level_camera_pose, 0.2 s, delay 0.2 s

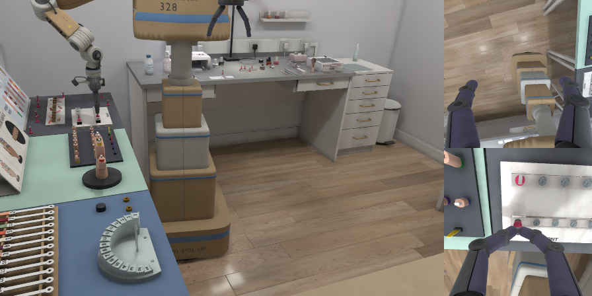R -501 582 1541, 0 100 0, -36 0 93, 1, tips 0 -9 145, 0 8 146. L 38 225 1449, 0 100 0, -98 0 -19, 126, tips 0 75 146, 0 -74 147. Base. Camera 1412, 2 43 90, 100 -5 0
R375646635500600500464500593001t500500500i500500500 L510556612500600500402500481126t500500500i500500500 B500500500

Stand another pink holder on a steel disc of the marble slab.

R375647635500600500464500593000t500507497i500490496 L509556612500600500402500481126
